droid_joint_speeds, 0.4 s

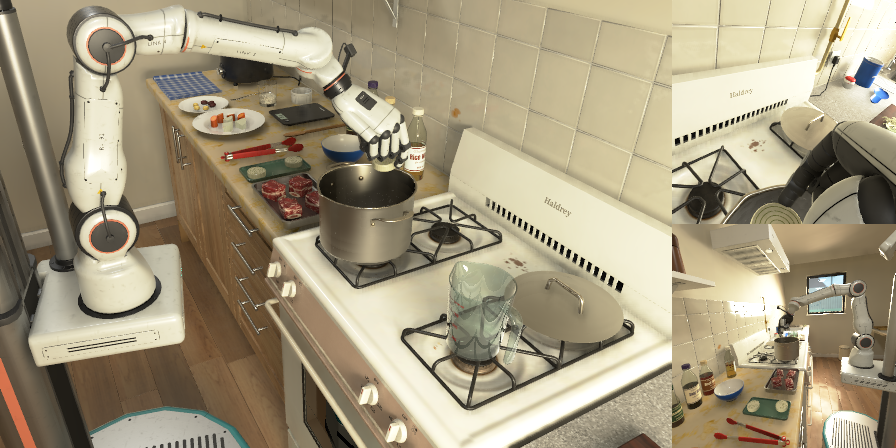R joints -14 4 101 -50 56 72, 677 80 242, 23 21 -95, 65 -76 -1, 30, tips 21 32 177, 21 102 178, 9 64 92, -14 60 81, -31 58 74. Torso joints 536. Base. Camera 256 -1072 793, 22 83 -51, 97 -25 0

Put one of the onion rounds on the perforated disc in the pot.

[-0.01, 0.04, 0.12, -0.06, -0.13, 0.20, 0.89, 0.000, 0.000, 0.000, 0.000, 0.000, 0.000, 0.000, 0.000, 0.000, 0.000, 0.000, 0.000, 0.000, 0.000, 0.000, 0.000, 0.000, 0.000, 0.000]
